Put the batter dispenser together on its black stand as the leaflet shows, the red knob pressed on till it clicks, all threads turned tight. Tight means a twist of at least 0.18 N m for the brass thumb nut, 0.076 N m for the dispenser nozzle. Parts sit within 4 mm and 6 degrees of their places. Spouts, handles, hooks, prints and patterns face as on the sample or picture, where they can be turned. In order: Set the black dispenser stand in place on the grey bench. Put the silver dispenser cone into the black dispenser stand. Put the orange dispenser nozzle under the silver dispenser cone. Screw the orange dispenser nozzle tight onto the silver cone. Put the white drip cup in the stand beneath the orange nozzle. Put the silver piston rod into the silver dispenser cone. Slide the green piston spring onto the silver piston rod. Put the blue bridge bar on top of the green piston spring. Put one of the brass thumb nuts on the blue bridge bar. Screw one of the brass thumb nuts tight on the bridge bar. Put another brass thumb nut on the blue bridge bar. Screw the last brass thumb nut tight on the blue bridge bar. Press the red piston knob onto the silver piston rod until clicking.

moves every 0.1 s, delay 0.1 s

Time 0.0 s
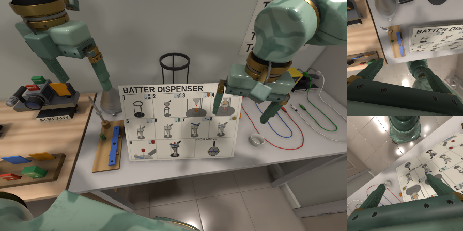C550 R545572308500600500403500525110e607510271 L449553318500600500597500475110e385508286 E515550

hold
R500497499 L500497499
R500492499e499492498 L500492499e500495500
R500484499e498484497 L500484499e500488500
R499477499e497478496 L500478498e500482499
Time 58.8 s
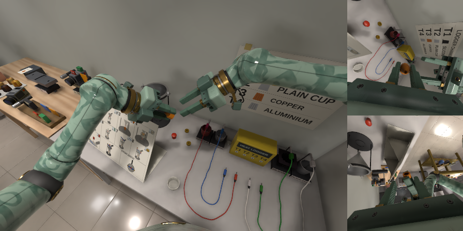C547 R508579330423564500500500400046e611541292 L501587330574562526564423501025e418597276 E500547

R481516495
R483517498e487505509
R487514499e489505507
R491511500e492504505
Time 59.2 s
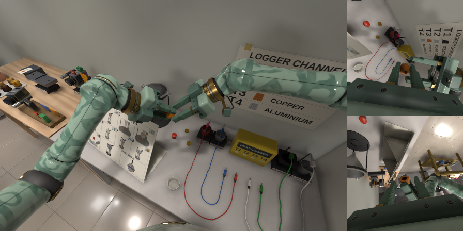C547 R500586328424564499501500400046e606544296 L501587330574562526564423501025e418597276 E500547

hold
R499501499
hold
R500500500500500500475
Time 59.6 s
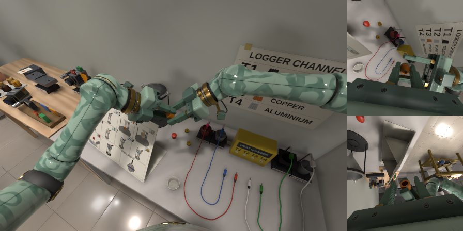C547 R498588328423564500501500400046e605544297 L501587330574562526564423501025e418597276 E500547

hold
hold
R500499499
hold
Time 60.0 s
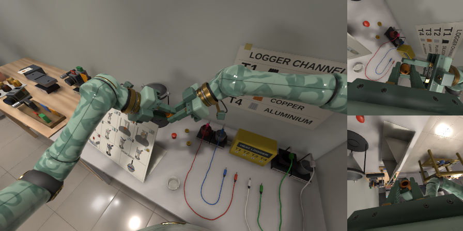C547 R498589328424564499501500400026e605544297 L501586330574562526564423500025e418597276 E500547

hold
R500499499501500500505
hold
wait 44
B501501500
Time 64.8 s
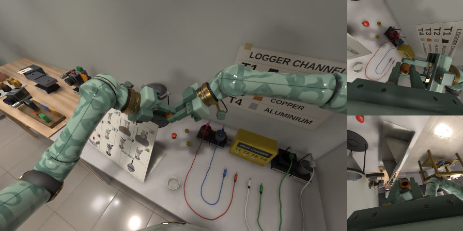C547 R498588328424564499501500400026e605544297 L501586330574562526564423500025e418597276 E500547

B504506502
B507512504
B511518506
B515524509
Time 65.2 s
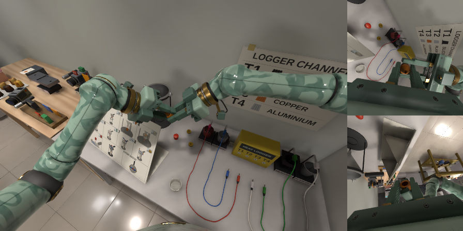C547 R498588328423564499501500400026e605544297 L501586330574562526564423500025e417597277 E500547

B518530511
B521535512
B524538513
B526541514
